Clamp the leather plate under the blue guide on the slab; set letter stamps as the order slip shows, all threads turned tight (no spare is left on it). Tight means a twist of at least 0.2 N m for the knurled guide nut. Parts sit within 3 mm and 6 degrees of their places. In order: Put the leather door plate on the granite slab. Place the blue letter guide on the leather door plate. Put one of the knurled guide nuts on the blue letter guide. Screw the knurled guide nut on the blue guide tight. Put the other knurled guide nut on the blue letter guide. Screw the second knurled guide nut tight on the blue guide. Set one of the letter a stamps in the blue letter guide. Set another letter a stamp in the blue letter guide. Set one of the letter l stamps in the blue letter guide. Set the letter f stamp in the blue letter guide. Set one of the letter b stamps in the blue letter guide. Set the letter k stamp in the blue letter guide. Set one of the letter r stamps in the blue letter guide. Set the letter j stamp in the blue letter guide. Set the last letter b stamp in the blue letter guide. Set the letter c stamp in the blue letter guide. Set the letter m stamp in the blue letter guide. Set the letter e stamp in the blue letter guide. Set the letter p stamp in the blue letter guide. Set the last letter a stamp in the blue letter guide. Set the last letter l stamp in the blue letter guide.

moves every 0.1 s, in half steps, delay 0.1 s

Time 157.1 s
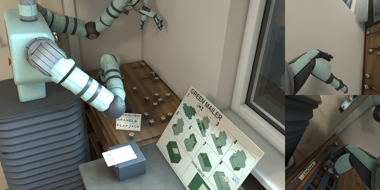C533 R451715596500600500458500591014t515526604i520553605m506552605e472683505 L510651632511598519402507520081t512510603i520411604m505411605e433660645

R500508500
R498508500
R498504500t500516494
R498500500
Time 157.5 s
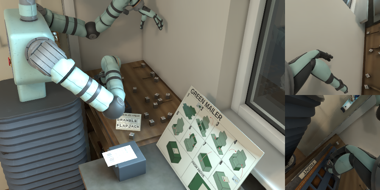C533 R451717597501600500456501590014t515526604i520553605m506552605e471684506 L510651632511598519402507520081t512510603i520411604m505411605e433660645

hold
hold
Rt500512497i499494499m499494498
Rt500503499i500498499m500498499
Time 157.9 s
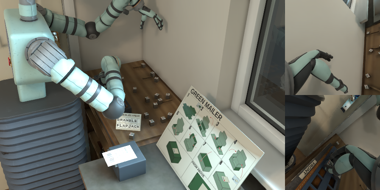C533 R451718597501600500456501590014t514526604i520553605m506552605e471684506 L510651632511598519402507520081t512510603i520411604m505411605e433660645

Rt500499500i500501500m500501500
Rt500499500
Rt500499500i500502500m500502500
Rt500498500i500503500m500503500
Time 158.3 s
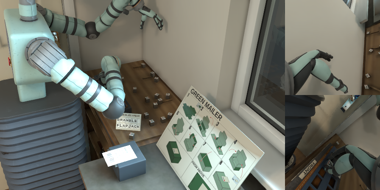C533 R451718597501600500456501590017t514524604i521554605m506554606e471684506 L510651632511598519402507520081t512510603i520411604m505411605e433660645

Rt500494500i500506500m500507500
Rt499495500
hold
hold
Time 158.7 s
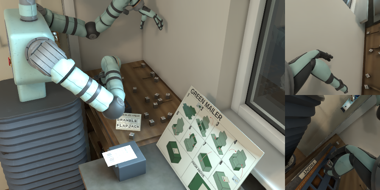C533 R451718597501600500456501590028t514519604i521560605m506560606e471684506 L510651632511598519402507520081t512510603i520411604m505411605e433660645

Rt499499500
Ri499500500m499500500
R498494498
R498480498
R502468498500504500500
R517474493500516500500
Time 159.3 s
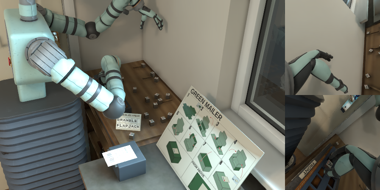C533 R451716597501600500456500590030t513518604i520560605m505561606e472683506 L510651632511598519402507520081t512510603i520411604m505411605e433660645

R537484486500530500500
R558492477500548500500e493506465
R575498471500562500500e486510457
R582504468500568500500e482512459
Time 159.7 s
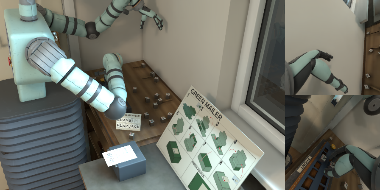C533 R459712594501600500478501598030t513518604i520560605m505561606e473682501 L510652632511598518402507520081t512510603i520411604m505411605e433660645

R584508467500572498500
R584512467500572498500
R586514467500572498500
R586514465498572498500
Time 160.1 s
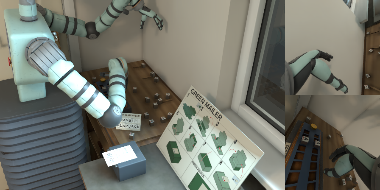C533 R478714587500600500530500595030t513518604i520560605m505561606e469685493 L510651632511598519402507520081t512510603i520411604m505411605e433660645

R586512465498574498500
R586514467500574498500
R586512469500572498500
R582512468500570498500
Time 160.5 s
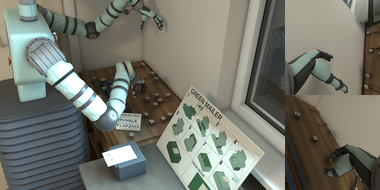C533 R498718580499600500576500565030t513518604i520560605m505561606e465688493 L510651632511598519402507520081t512510603i520411604m505411605e433660645

R573512471500564498500
R554512480498546498500
R532508487498528498500
R513502494500514498500
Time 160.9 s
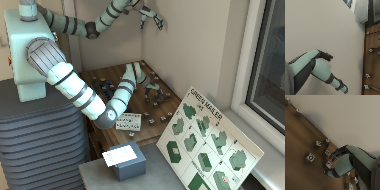C533 R514721574499600500597501525030t513518604i520560605m505561606e463691500 L510652632511598519402507520081t512510603i520411604m505411605e433660645

hold
hold
hold
hold
hold
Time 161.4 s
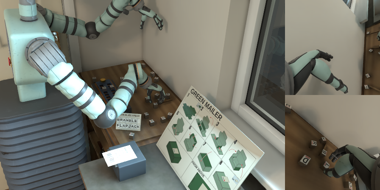C533 R516722573500600500598500519030t513518604i520560605m505561606e463691501 L510651632511598519402507520081t512510603i520411604m505411605e433660645

hold
R498506500t500503500i500497500m500496500
R498516500t500505500i500496500m500494500
R498518500i500495500
R498516500500500502500t500505500i500495500m500494500
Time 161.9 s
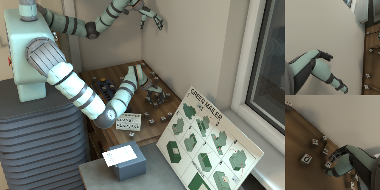C533 R516724574500600500598500519023t513521604i520557605m505557606e462691501 L510651632511598519402507520081t512510603i520411604m505411605e433660645

R498508500t500504500i500495500m500494500
Rt500504500i500495500m500494500
Rt499499500i500497500m500499499
Rt500506498i500498499m500497498
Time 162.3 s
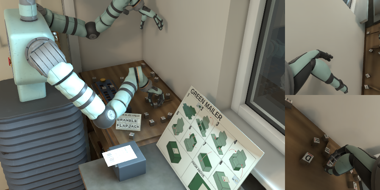C533 R516726574499600500598501519016t513524605i520553606m505552606e462692501 L510651632511598519402507520081t512510603i520411604m505411605e433660645

Rt501513496i499496498m500494497
Rt502518494i499494497m500492496
Rt501516495i499493498
hold
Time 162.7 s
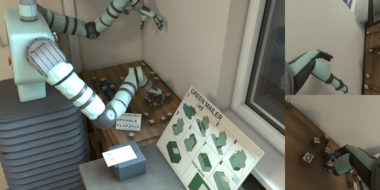C533 R516726574499600500598501519014t513525604i520552605m506552605e462692501 L510652632511598519402507520081t512510603i520411604m505411605e433660645

R498494500m499492497
R496480501
R494464501500496498500
R481466505500482500500
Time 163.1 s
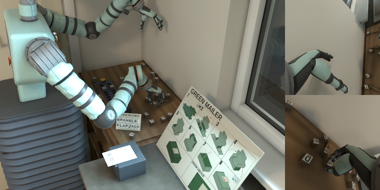C533 R515724574500600500598500520014t513525604i520552605m505552605e462692501 L510652632511598519402507520081t512510603i520411604m505411605e433660645

R464474509500466500500e512488474
R448478510500448500500
R437480512500434500500
R433482516500428500500
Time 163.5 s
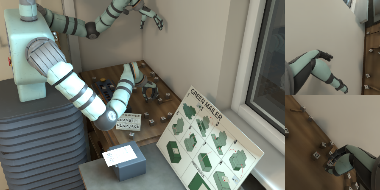C533 R507718576500600500587500549014t513525604i520552605m505551605e464690496 L510652632511598518402507520081t512510603i520411604m505411605e433660645

R431482515500428502500
R428480517500428502500
R428480517500426502500
R430482517500426500500
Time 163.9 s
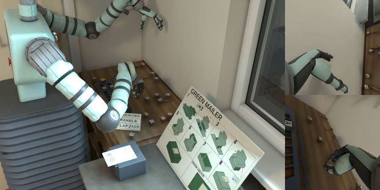C533 R492715579500600499549500587014t513525604i520552605m505551605e467685488 L510651632511598519402507520081t512510603i520411604m505411605e433660645

R431484515500428502500
R431486515500426502500
R430490517502428502500
R437494516502436502500
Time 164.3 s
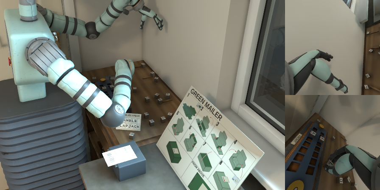C533 R477713582501600499496501600014t513525604i520552605m505551605e472679487 L510651632511598519402507520081t512510603i520411604m505411605e433660645

R448496512500444502500
R464506509500462502500
R481514505500482502500e494512513
R492510501500494500500
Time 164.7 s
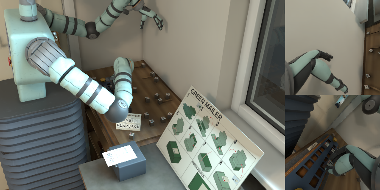C533 R468714585500600500462500593014t513525604i520552605m505551605e475677492 L510652632511598519402507520081t512510603i520411604m505411605e433660645

R496500499500498500500
hold
hold
hold
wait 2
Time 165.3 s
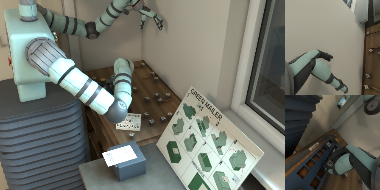C533 R467715585500600500461500592014t513525604i520552605m505551605e474678492 L510652632511598519402507520081t512510603i520411604m505411605e433660645

R498500500500498500500
R498504500502492502500
R500506500502490502500
R498508500
R498508500
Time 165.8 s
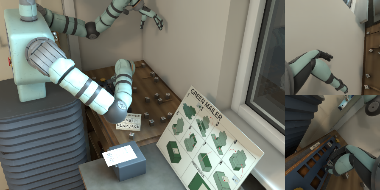C533 R467716585499600500456499590014t513525604i520552605m505551605e474679493 L510651632511598519402507520081t512510603i520411604m505411605e433660645

R498506500
hold
R498498500
hold
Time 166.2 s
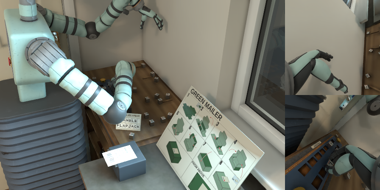C533 R467718585499600500456499590015t513525604i520552605m505552605e474679493 L510651632511598519402507520081t512510603i520411604m505411605e433660645

hold
Rt501509497i499495498m500495498
Rt500502500i500499500m500499500
Rt500499500i500501500m500501500
Rt500499500i500502500m500502500
Rt500498500i500502500m500502500
Rt500498500i500503500m500503500
Rt500494500i500506500m500507500
Rt500496500
hold
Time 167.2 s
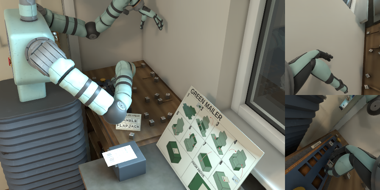C533 R467718585499600500456499590025t513520604i520558605m505558606e474679493 L510651632511598519402507520081t512510603i520411604m505411605e433660645

hold
hold
hold
R498490500
R498474500
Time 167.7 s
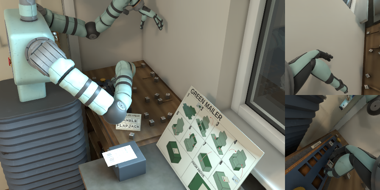C533 R467718585499600500456499590029t513518604i520560605m505560606e474680493 L510651632511598519402507520081t512510603i520411604m505411605e433660645

R503466507500502500500
R515476521500508500500
R533492538500518500500
R554510557500526500500
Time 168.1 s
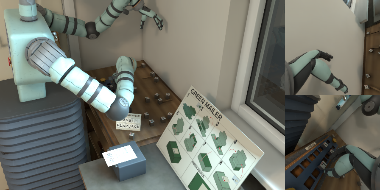C533 R470713588499600500460499592029t513518604i520560605m505560606e476677494 L510651632511598519402507520081t512510603i520411604m505411605e433660645

R565522573500532498500
R569530578498534498500
R562532568498532498500
R545524552501524496500
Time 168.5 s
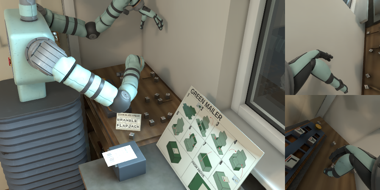C533 R484719603498600499483501598029t513518604i520560605m505561606e477677508 L510652632511598519402507520081t512510603i520411604m505411605e433660645

R527514533503516496500
R512506512
R502500502500502498500
hold
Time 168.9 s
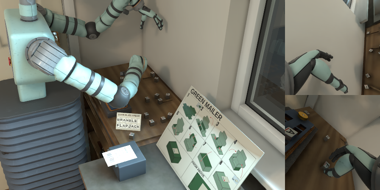C533 R490722609499600500492500600029t513518604i520560605m505561606e476678516 L510651632511598518402507520081t512510603i520411604m505411605e433660645

hold
hold
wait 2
R496514497t500504500i500496500m500495500
R496528497t500505500m500494500
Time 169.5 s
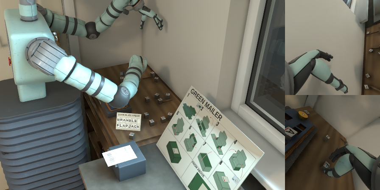C533 R490722609500600500492500600029t513518604i520560605m505560606e476678516 L510651632511598519402507520081t512510603i520411604m505411605e433660645

R496520497i500495500m500494500
Rt500504500i500495500m500494500
Rt500504500i500495500m500494499
Ri500495500m500494499
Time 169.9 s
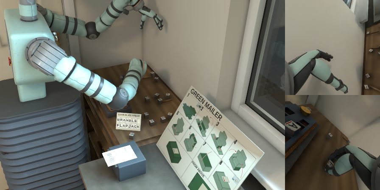C533 R489726609500600500492500600017t513523604i520554605m505553606e474680516 L510651632511598519402507520081t512510603i520411604m505411605e433660645

R498496500t500501500i500499500m500499500
Rt500507498i500498499m500497499
Rt501514496i499495498m500494497
Rt501517494i499493497m500492496
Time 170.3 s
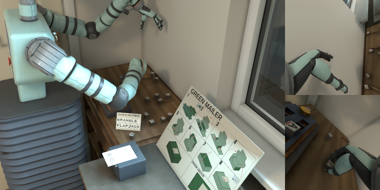C533 R489726609500600500492500600015t513524605i520553605m505552606e474680516 L510651632511598519402507520081t512510603i520411604m505411605e433660645

R498492500t501515495
R496476499t501516495i499492498m499491496e500498500
R488458498502498500500
R460450498502492500500
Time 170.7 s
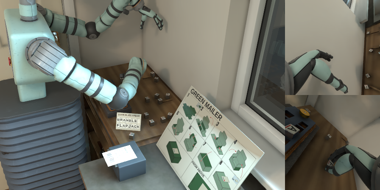C533 R489723609500600500492500600014t513525604i520552605m505551605e474679516 L510651632511598519402507520081t512510603i520411604m505411605e433660645

R430446497500486500500
R405444497500480500500
R395446498500476500500
R399462496500478500500
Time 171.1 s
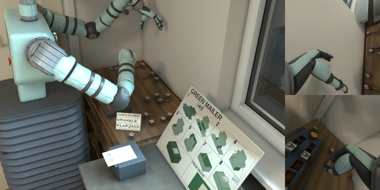C533 R473712609500600501480499598014t513525604i520552605m505551605e476678514 L510651632511598519402507520081t512510603i520411604m505411605e433660645

R406482495500480502500
R408502496500480502500
R413516497500480502500e475526514
R439524499500486500500
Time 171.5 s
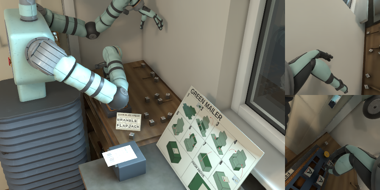C533 R452710608500600501466499594014t513525604i520552605m505551605e475679515 L510652632511598519402507520081t512510603i520411604m505411605e433660645

R468524499500494500500
R488514498
R496504499500498502500
hold
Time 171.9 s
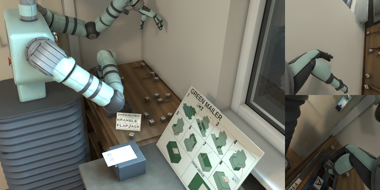C533 R446714608500600501461499592014t513525604i520552605m505551605e471683516 L510651632511598518402507520081t512510603i520411604m505411605e433660645

R498496498500500500500
hold
hold
R498498500
hold
